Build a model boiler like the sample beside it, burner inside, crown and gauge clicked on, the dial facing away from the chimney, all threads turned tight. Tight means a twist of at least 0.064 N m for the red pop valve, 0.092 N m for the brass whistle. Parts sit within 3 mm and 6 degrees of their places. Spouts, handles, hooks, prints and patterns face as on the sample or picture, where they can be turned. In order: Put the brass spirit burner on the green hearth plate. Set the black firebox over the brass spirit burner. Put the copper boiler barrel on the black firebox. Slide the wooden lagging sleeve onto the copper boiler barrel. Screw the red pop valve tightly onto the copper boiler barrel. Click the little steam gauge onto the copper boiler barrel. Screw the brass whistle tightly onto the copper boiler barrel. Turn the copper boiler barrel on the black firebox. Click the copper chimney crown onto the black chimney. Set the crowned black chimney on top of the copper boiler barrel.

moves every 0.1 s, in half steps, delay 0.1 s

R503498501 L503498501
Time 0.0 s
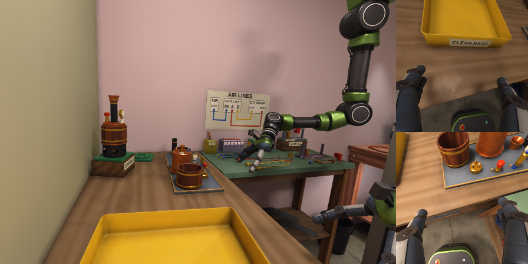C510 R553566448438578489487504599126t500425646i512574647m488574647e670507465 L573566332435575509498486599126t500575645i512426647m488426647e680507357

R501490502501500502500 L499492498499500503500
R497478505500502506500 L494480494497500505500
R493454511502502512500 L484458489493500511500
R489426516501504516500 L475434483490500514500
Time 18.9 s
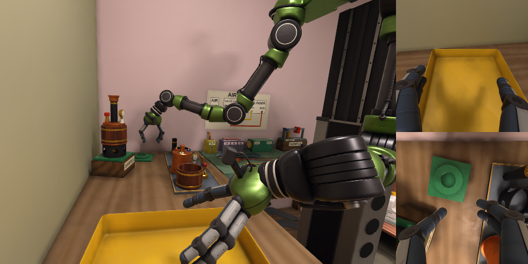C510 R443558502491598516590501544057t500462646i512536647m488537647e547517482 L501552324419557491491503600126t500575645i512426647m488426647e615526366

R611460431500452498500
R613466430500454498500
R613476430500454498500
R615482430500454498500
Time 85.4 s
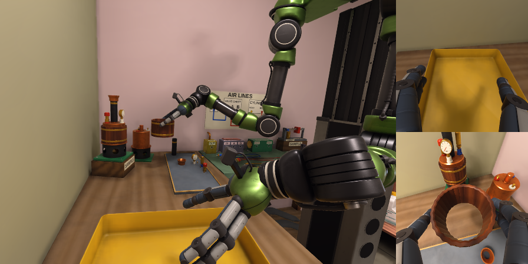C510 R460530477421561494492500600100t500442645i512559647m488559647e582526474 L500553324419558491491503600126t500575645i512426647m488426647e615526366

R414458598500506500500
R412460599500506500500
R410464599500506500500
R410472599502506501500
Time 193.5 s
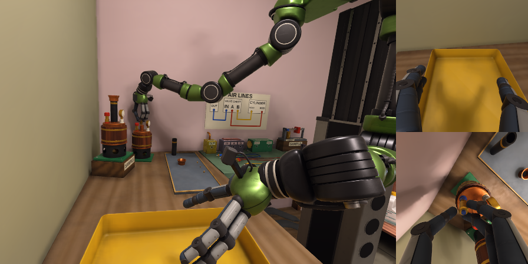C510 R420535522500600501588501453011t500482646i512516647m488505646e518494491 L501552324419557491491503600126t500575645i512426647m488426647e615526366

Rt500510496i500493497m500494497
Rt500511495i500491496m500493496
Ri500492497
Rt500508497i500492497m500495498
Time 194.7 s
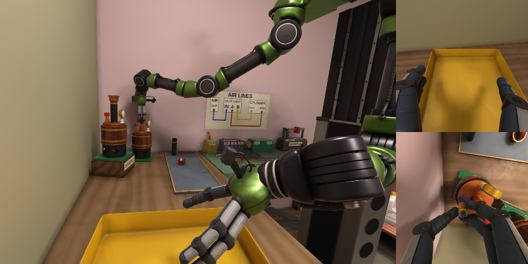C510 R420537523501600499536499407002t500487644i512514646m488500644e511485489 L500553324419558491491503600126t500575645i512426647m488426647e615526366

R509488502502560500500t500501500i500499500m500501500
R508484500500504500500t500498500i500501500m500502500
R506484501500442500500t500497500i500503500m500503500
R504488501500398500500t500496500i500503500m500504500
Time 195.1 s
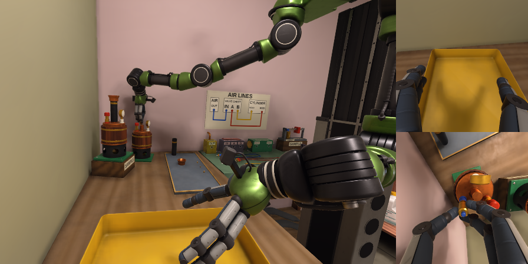C510 R420536523500600500496500400005t500486644i512515647m488502644e505475489 L500553324419558491491503600126t500575645i512426647m488426647e615526366

R504490501500374502500i500503499
R502492500500366502500t500502501i500500501m500502502
R501494498500364502500t500502501i500500501
R501500498501386504500i500501500m500500502
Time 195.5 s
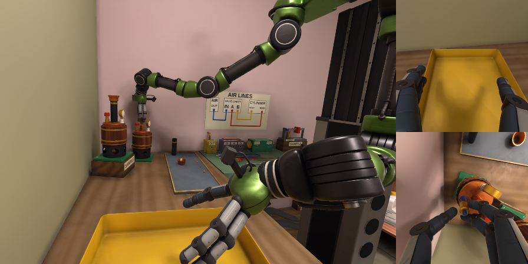C510 R420535523501600499556498417011t500483644i512519646m488504644e514489490 L501552324419558491491503600126t500575645i512426647m488426647e615526366

R504508499501428504500t500503501
R504512501501490504500t500504500
R505508503500554502500t500504500
R503504503500600500500t500502499i500499500m500502501
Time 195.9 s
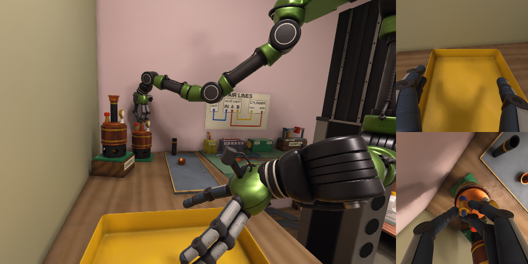C510 R420536522500600500587500451006t500487646i512519646m488501645e518494492 L501553324419557491491503600126t500575645i512426647m488426647e615526366

R503500505500624500500t500506497i500495499m500498499
R503498503502632500500t500509496i500492498m500494498
R505496503502636501500t500510495i500492497m500493496
R506490501504612501500t500507497i500493498m500496498
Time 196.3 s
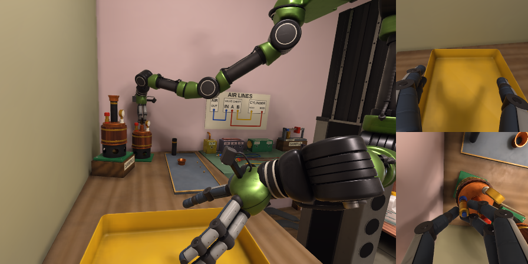C510 R420537523501600499541498409003t500489644i512517646m488501645e512487489 L500553324419558491491503600126t500575645i512426647m488426647e615526366

R505484497504570501500t500500499i500496499m500506500
R503482497502508500500t500493501i500500501m500516502
R501482498500444500500t500491501i500501500m500519502
R501488498498398500500t500491501i500501500m500515502
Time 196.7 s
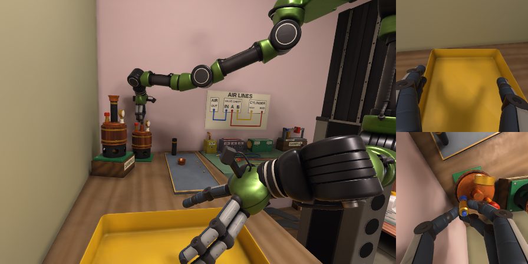C510 R421536524500600500496500400006t500488644i512518646m488504644e505476489 L500553324419558491491503600126t500575645i512426647m488426647e615526366

R502494500500374500500t500495501
R500496500500366502500t500504500i500495500m500497500
R500498500500366502500t500504500i500495500m500496500
R501504498501388504500t500505500i500500501
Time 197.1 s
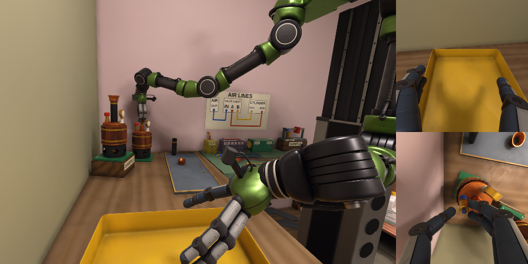C510 R420535523501600499557499418020t500481645i512518647m488517646e514489490 L501552324419557491491503600126t500575645i512426647m488426647e615526366

R502510500501432504500t500504500i500501499m500496500
R504512499500492502500t500504500m500496500
R502508501500556500500t500505500i500500499
R502502501500602500500t500505500m500496500
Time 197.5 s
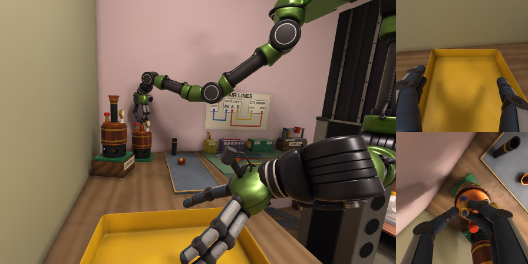C510 R420536523500600500588500452012t500486645i512518647m488512646e518494492 L501552324419557491491503600126t500575645i512426647m488426647e615526366

R502496501500626500500t500499500m500496500
R504496501502634501500t500499500m500496500
R506496501502636501500m500496500
R506492501504612501500t500492499m500510500
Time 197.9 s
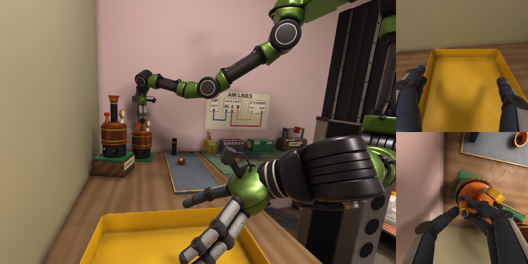C510 R420537523500600499532499405009t500487646i512518646m488508646e509483489 L500553324419558491491503600126t500575645i512426647m488426647e615526366

R506486501504568499500t500491499
R504484499502506500500m500511500
R501486498500444500500t500498500
R502490500498398500500
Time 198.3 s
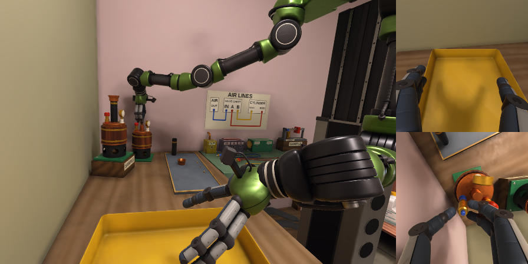C510 R421535523500600500499500400022t500479645i512518646m488517646e507478489 L500553324419558491491503600126t500575645i512426647m488426647e615526366

R502494500500374500500
R500496500500368502500t500504500i500496500m500495500
R500498498500366502500m500495500
R501502498501388504500t500504500i500499500
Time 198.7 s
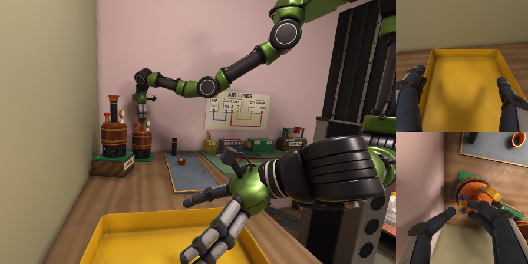C510 R420535523501600499557499418020t500480645i512518646m488518646e514489490 L501552324419557491491503600126t500575645i512426647m488426647e615526366

R502508500501430504500t500504501i500501500m500495500
R504512499t500504500m500495500
Rt500504500m500495500
R504506499t500505500m500495500
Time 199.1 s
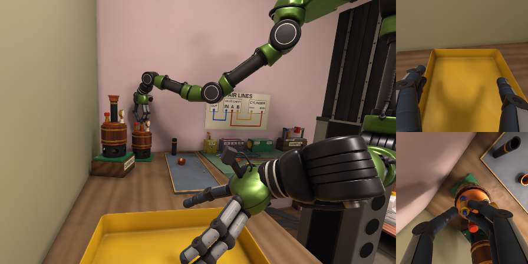C510 R420536523500600500589500454013t500485646i512519647m488512647e518494492 L501552324419557491491503600126t500575645i512426647m488426647e615526366

Rt500505500m500495500
Rt500505500m500495500
Rt500501499i500498499m500499499
Rt500504497i500494498m500497498
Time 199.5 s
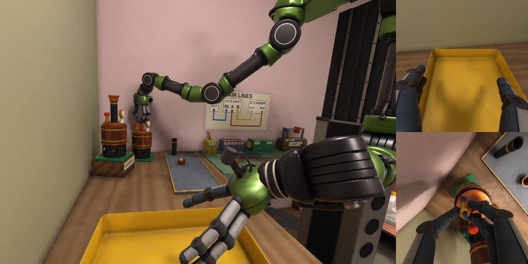C510 R420537523500600500589500455006t500490646i512519647m488508647e519494492 L500553324419558491491503600126t500575645i512426647m488426647e615526366

Rt500508496i500492498m500494497
R502498500500526500500t500510495i500491497m500493496
R502496501500570500500t500507497i500494498m500495498
R502494501502610500500m500497499
R503494503502632500500t500507497i500493498m500500501
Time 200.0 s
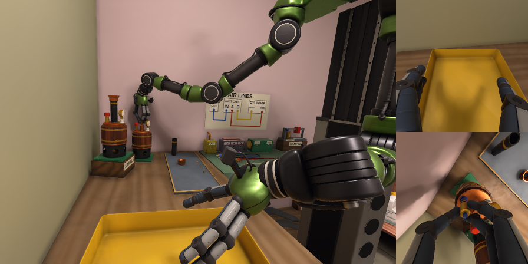C510 R420537523500600499582499443003t500490644i512517646m488504645e518493491 L500552324419558491491503600126t500575645i512426647m488426647e615526366

R503494503502634501500t500508497i500492498m500499500
R505494503504624501500t500510496i500491497m500498499
R504494501504612501500t500508497i500492498
R508488498504582499500t500503499i500496499m500499500
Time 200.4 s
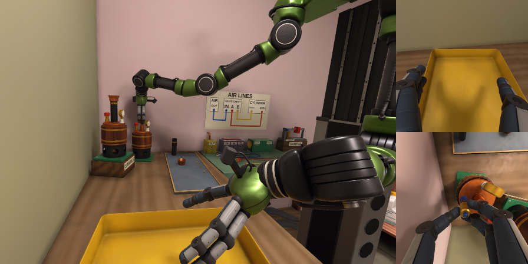C510 R421537524500600499513499401002t500491644i512518646m488504645e507479489 L500552324419557491491503600126t500575645i512426647m488426647e615526366

R509482496502544500500t500499500i500501500m500501500
R509480496500482500500t500498500i500502500m500503501
R507482496500426500500t500497499i500503499m500504500
R508488498500386500500t500496499i500504499m500505500
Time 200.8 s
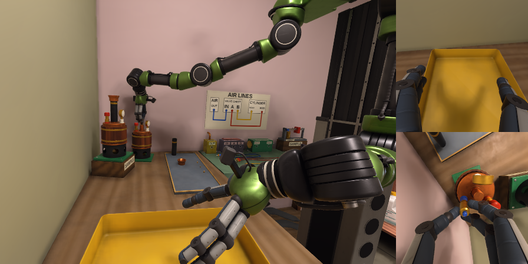C510 R421536524500600500491500400006t500489645i512519647m488504645e505475489 L500553324419558491491503600126t500575645i512426647m488426647e615526366

R506492499500368500500t500498500i500498500m500507501
R504496499500360500500t500498501m500499502
R502498500500358502500t500498501m500498501
R502504500502390501500i500496501m500501501
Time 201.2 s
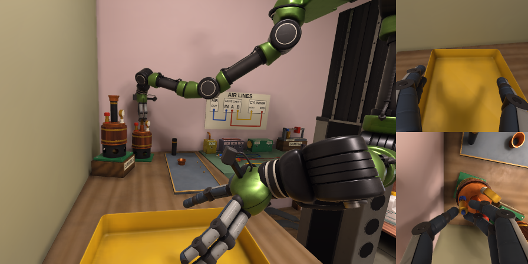C510 R421534523501600499557499418012t500485645i512520646m488510646e515490490 L501552324419557491491503600126t500575645i512426647m488426647e615526366

R502512500503436503500i500495500
R502514500500506502500t500499500i500495500m500504500
R502510501500568502500i500494499
R503500503500614500500t500504499i500497499m500496499
